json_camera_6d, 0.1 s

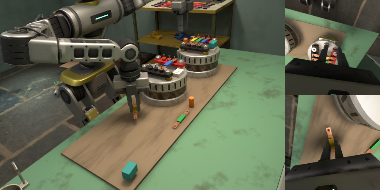R -26 44 813, 10 85 52, 99 -11 -1, 14. L 182 -304 1060, 11 85 52, 59 -47 65, 29. Base. Camera 1338, -10 -85 -52
{"right": {"position": [-0.026, 0.044, 0.813], "rotation": [-0.045, -0.516, 0.855, 0.994, -0.107, -0.012], "gripper": 0.014}, "left": {"position": [0.182, -0.304, 1.060], "rotation": [-0.799, -0.237, 0.553, 0.592, -0.474, 0.652], "gripper": 0.029}, "base": [0.000, 0.000, 0.000]}

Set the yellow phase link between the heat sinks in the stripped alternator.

{"right": {"position": [-0.025, -0.003, 0.796], "rotation": [0.079, -0.526, 0.847, 0.992, -0.043, -0.119], "gripper": 0.000}, "left": {"position": [0.182, -0.304, 1.060], "rotation": [-0.799, -0.237, 0.553, 0.592, -0.473, 0.652], "gripper": 0.029}, "base": [0.000, 0.000, 0.000]}
